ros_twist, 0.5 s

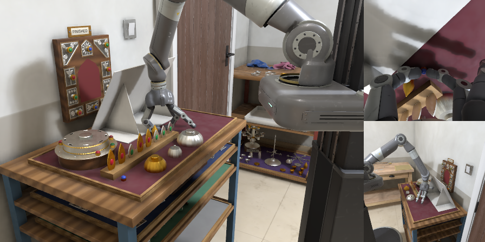R 481 -324 20, -5 -2 -100, -96 -28 6, 9, tips 0 -19 158, 30 125 157, 0 14 160, -30 124 157. Base. Camera 380 871 486, 2 -94 -34, -100 -2 0

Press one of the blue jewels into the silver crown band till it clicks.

twist: {linear: {x: 0.000, y: 0.000, z: 0.000}, angular: {x: 0.00, y: 0.00, z: 0.00}}
gripper: {position: 0.000}
thumb: {thumb_x: 0.000, thumb_y: 0.000, thumb_z: -0.003}
index: {index_x: 0.000, index_y: -0.015, index_z: 0.013}
middle: {middle_x: 0.000, middle_y: -0.004, middle_z: -0.005}
ring: {ring_x: 0.000, ring_y: -0.015, ring_z: 0.013}
cmd_vel: {linear: {x: 0.000, y: 0.000}, angular: {z: 0.000}}
